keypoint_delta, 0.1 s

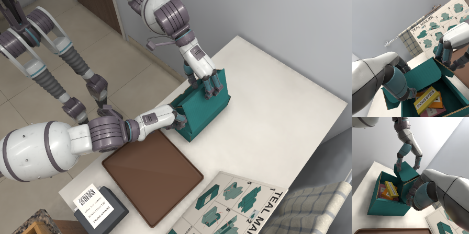R -7 690 319, 43 88 18, 82 -47 33, 0, tips 21 49 153, 30 64 154, 6 64 154. L 87 642 428, 15 98 -15, -70 21 68, 43, tips 20 -27 153, 30 -90 155, 6 -90 154. Base. Camera 820, 0 89 45, 100 0 0

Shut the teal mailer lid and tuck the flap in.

R489508484499500501499500501t500502499i500498499m500500500 L490513509526494474497497502t501495500i500505499m500503500 B500500500
